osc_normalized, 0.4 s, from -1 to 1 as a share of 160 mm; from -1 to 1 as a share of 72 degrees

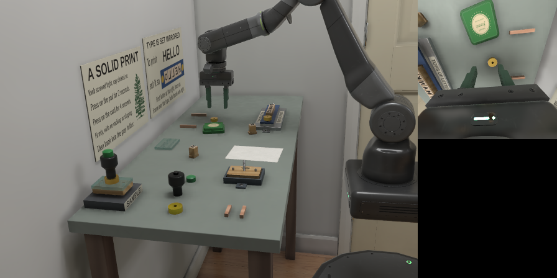R 610 -159 66, 2 -1 -100, 100 -2 2, 48. Base. Camera 289 1219 441, 24 -91 -33, -97 -23 -6

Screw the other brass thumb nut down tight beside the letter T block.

[0.065, -0.019, -0.079, 0.010, 0.021, 0.018, 0.13, 0.000, 0.000, 0.000]
